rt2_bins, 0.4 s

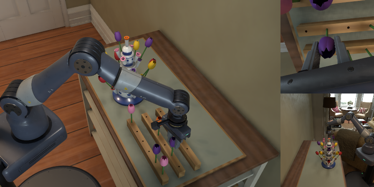R 374 -494 142, -1 0 -100, 21 98 0, 29. Base. Camera -223 -837 1075, 54 47 -70, 65 -76 0

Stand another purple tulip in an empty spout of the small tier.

0 128 128 136 128 128 128 203 128 128 128
